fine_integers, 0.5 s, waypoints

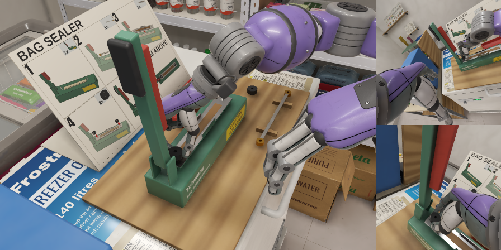R 700 -78 106, 2 24 -97, 99 -10 0, 18, tips 17 25 124, 23 61 126, 6 56 125, -10 42 57. L 482 105 273, 0 0 -100, -100 0 0, 96, tips 15 12 123, 21 -106 124, 4 -106 125, -13 -107 122. Camera 587 360 556, 14 -74 -66, -99 -14 -6
69988,-7813,10563,-22030,-19875,-2681,1808,1667,2543,12440,2328,6081,12621,624,5622,12466,-994,4184,5662,48194,10457,27350,22224,-22196,-9,9600,1503,1201,12308,2109,-10568,12423,397,-10622,12529,-1254,-10689,12155

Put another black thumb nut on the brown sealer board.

69930,-7826,11354,-22019,-19891,-2650,307,1301,3912,12065,2209,5019,12266,606,5333,12357,-993,4237,5614,48179,10473,27354,22219,-22203,-2,9600,1503,1201,12308,2110,-10568,12423,397,-10622,12529,-1254,-10689,12155
